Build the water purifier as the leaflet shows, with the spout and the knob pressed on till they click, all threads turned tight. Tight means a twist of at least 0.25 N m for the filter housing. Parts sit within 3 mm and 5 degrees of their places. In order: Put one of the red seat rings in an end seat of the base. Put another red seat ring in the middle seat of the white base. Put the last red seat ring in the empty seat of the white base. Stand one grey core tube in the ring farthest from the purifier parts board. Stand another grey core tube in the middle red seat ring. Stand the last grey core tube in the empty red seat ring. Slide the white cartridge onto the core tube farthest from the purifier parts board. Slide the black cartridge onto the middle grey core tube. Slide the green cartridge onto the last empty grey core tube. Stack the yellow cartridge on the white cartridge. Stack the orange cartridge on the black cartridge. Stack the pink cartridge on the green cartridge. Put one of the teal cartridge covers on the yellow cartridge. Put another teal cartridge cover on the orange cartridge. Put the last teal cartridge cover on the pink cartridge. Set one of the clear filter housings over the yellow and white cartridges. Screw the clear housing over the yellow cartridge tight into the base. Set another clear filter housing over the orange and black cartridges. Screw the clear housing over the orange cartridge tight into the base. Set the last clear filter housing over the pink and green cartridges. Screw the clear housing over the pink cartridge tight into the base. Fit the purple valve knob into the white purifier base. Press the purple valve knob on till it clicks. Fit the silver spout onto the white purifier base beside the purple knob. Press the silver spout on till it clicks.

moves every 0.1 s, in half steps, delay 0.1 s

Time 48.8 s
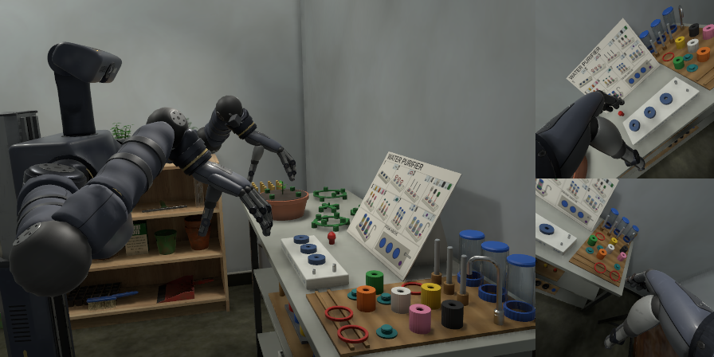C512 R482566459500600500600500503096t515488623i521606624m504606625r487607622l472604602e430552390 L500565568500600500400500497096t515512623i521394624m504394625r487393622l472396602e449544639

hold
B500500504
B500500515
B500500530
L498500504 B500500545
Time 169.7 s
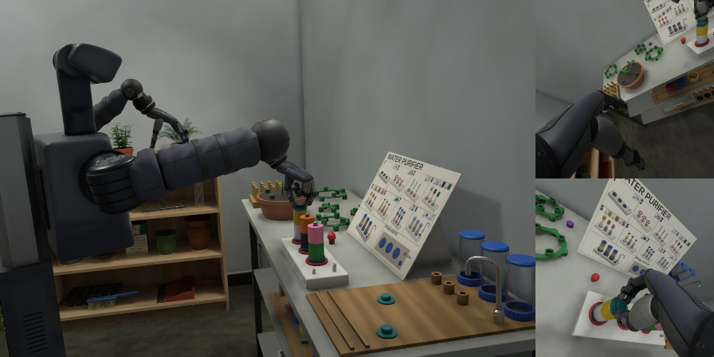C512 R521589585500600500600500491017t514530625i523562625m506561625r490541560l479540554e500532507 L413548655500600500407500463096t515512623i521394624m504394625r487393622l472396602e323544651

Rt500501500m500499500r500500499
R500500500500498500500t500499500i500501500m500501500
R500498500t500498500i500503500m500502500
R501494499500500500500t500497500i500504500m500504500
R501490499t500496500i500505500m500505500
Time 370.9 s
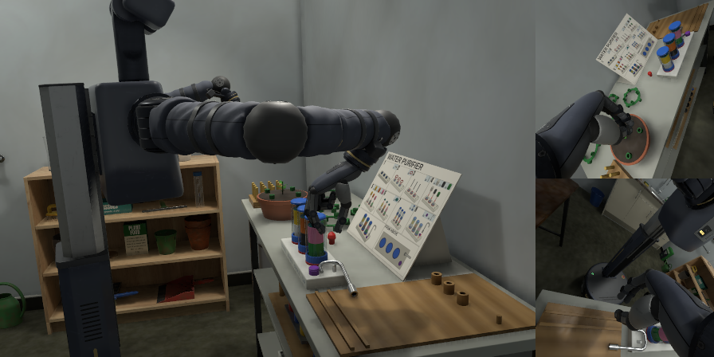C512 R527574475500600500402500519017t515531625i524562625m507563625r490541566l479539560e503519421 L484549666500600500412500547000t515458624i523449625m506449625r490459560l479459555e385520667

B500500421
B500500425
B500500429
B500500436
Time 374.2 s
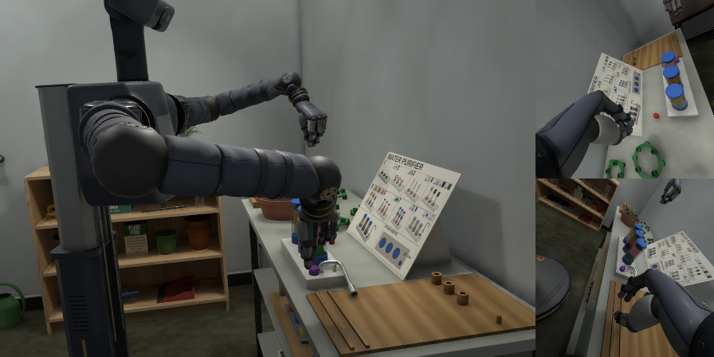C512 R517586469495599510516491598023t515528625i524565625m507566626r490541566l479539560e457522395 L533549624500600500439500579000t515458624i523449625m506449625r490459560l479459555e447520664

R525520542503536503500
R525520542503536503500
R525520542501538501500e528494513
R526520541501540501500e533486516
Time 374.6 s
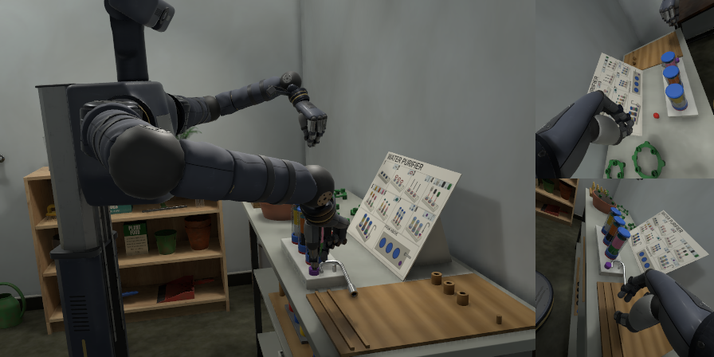C512 R523591478495599513542490590023t515528625i524565625m507566626r490541566l479539560e462524397 L534549624500600500439500579000t515458624i523449625m506449625r490459560l479459555e447520664

R525520542503538503500
R525520542503538503500
R525520542503538503500
R525520542503538503500
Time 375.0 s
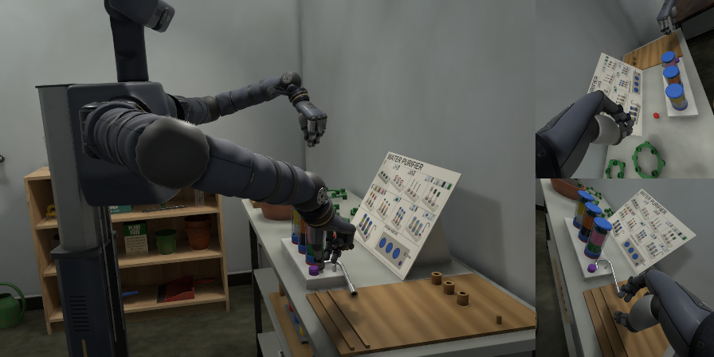C512 R528595487497599515565490575023t515528625i524565625m507566626r490541566l479539560e470522402 L534549624500600500439500579000t515458624i523449625m506449625r490459560l479459555e447520664

R525522542503538503500
R526520541503540503500
R526520541503540503500
R527518543501540501500
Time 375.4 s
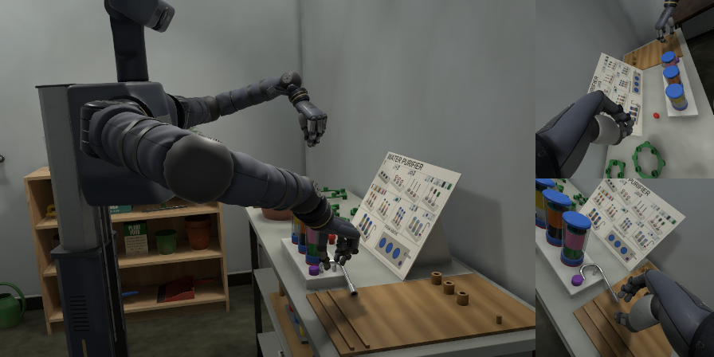C512 R533600496499598518583491554023t515528625i524565625m507566626r490541566l479539560e477530407 L534549624500600500439500579000t515458624i523449625m506449625r490459560l479459555e448520664

R526520544501538501500
R525520542503538503500
R523520541503538503500
R522518537501534501500
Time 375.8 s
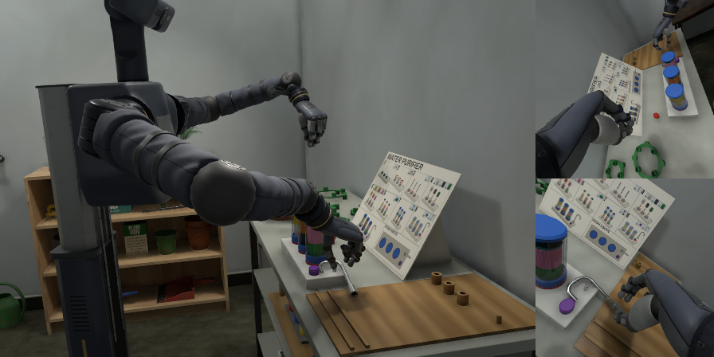C512 R539604505502598519595493529023t515528625i524565625m507566626r490541566l479539560e483540416 L534549624500600500439500579000t515458624i523449625m506449625r490459560l479459555e448520664

R518514532501528501500
R510508518501516501500
hold
hold
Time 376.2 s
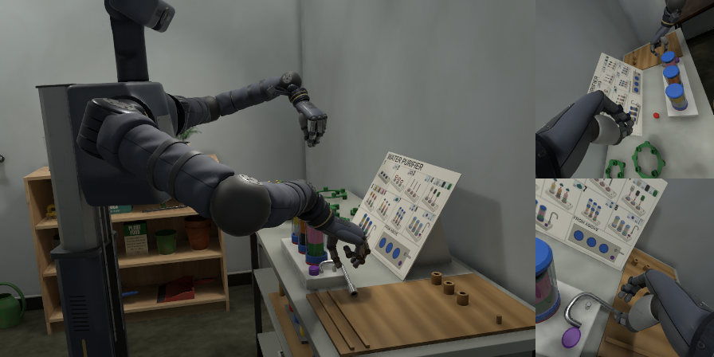C512 R543607512504598520599494509023t515528625i524565625m507566626r490541566l479539560e488547425 L534549624500600500439500579000t515458624i523449625m506449625r490459560l479459555e448520664

hold
hold
hold
R500502500
Re503494500
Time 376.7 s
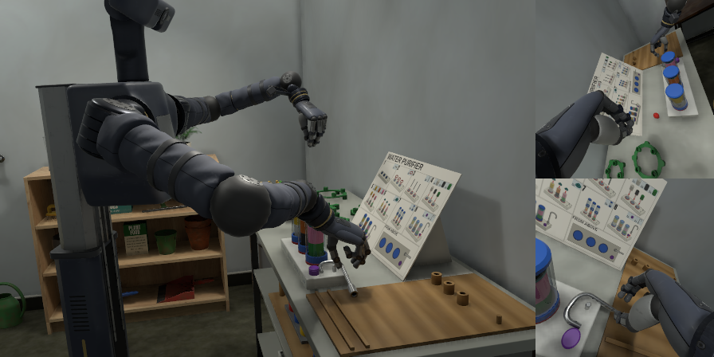C512 R543607512504598520599494509023t515528625i524565625m507566626r490541566l479539560e488547425 L534549624500600500439500579000t515458624i523449625m506449625r490459560l479459555e448520664

hold
hold
R500500500
R500502500
R501518501
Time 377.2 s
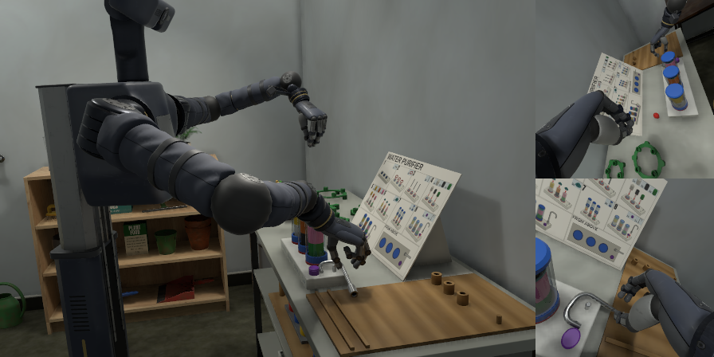C512 R543607512504598520599494509023t515528625i524565625m507566626r490541566l479539560e488546425 L534549624500600500439500579000t515458624i523449625m506449625r490459560l479459555e448520664

R503534503
R503540503
R503536503
R501530501
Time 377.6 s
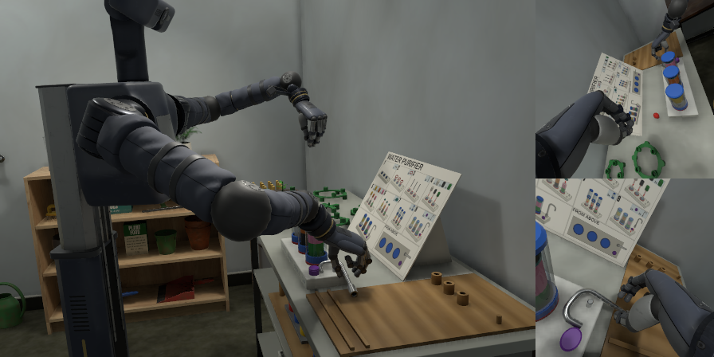C512 R544614512504598520599494509023t515528625i524565625m507566626r490541566l479539560e488549426 L534549624500600500439500579000t515458624i523449625m506449625r490459560l479459555e448520664

R500524500
R499514499
hold
hold
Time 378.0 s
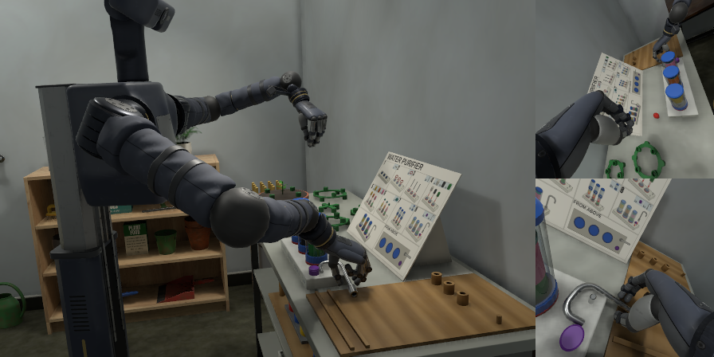C512 R544618512504598520599494509023t515528625i524565625m507566626r490541566l479539560e487552428 L534549624500600500439500579000t515458624i523449625m506449625r490459560l479459555e448520664

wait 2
R500500500t500507500i500495500m500494500
hold
Rt500507500i500495500m500494500
Rt500506500i499495500m500494500
Rt500505500i500495500m500494500
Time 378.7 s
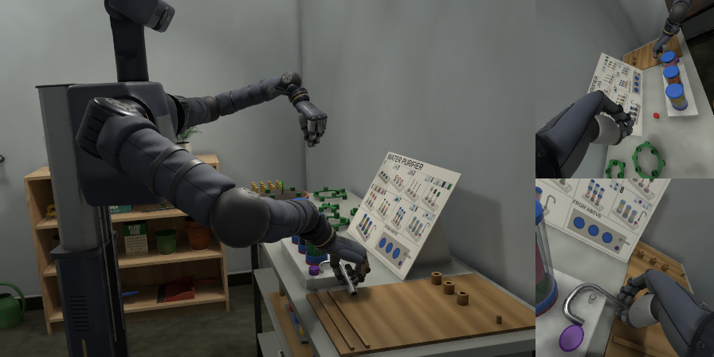C512 R544618512504598520599494509011t515534625i524561625m507560626r490541566l479539560e487552428 L534549624500600500439500579000t515458624i523449625m506449625r490459560l479459555e448520664

Rt500506500i500495500m500494500
Rt500503499i500499500m499498499
Rt501510496i499497498m499495497r500500499l500500499
Rt502516493i498494497m499493495r500500497l500500497
